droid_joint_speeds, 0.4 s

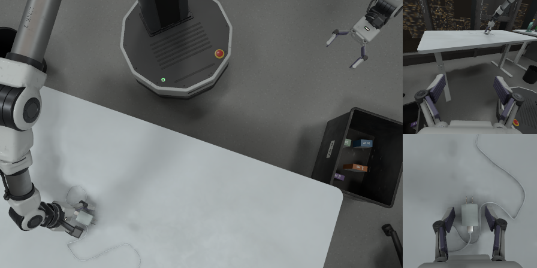R joints 97 40 49 28 -45 -100, 630 -581 23, 32 27 -91, 63 -77 0, 64. L joints 97 44 80 64 -82 17, 519 366 77, 34 -92 -19, -94 -35 1, 96. Torso joints 639. Camera 663 -208 1108, -11 7 -99, 44 90 1

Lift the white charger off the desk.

[0.00, 0.00, 0.01, 0.00, 0.00, 0.00, 0.75, 0.00, 0.00, 0.00, 0.00, 0.00, 0.00, 0.42, 0.000]
